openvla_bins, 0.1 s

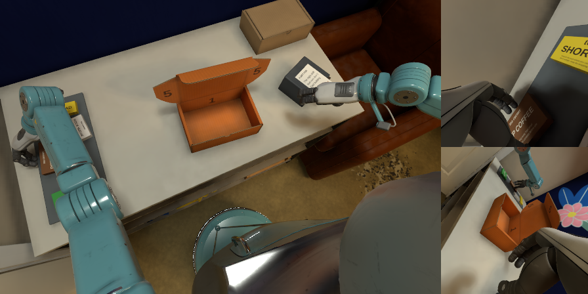R 261 -131 660, -14 -3 99, -98 -10 -14, 35, tips 15 22 124, 21 72 126, 4 72 125. L -499 25 668, 2 56 83, 94 -28 17, 71, tips 15 -3 125, 22 -89 126, 4 -89 126. Base. Camera 1454, 8 -32 -95

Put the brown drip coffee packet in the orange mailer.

128 128 128 128 128 128 92 128 128 128 128 128 128 128 128 128 128 128 128 128 128 128 169 128 127 128 128 129 128 128 129 128 128 128 128
